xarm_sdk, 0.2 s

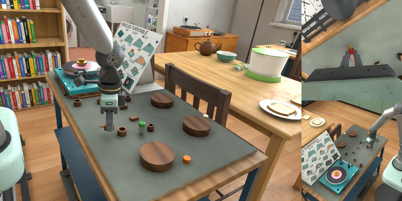R 387 -54 857, 0 0 -100, 42 91 0, 15. Base. Camera 155 -609 1249, 51 74 -44, 85 -53 8
arm.set_servo_cartesian([387.2, -54.2, 857.3, -179.8, 0.0, 155.2])
arm.set_gripper_position(114)
base.move(0.0, 0.0, 0.0)

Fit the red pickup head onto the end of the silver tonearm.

arm.set_servo_cartesian([384.2, -33.8, 878.6, -180.0, 0.0, 171.3])
arm.set_gripper_position(2)
base.move(0.0, -0.1, 0.0)
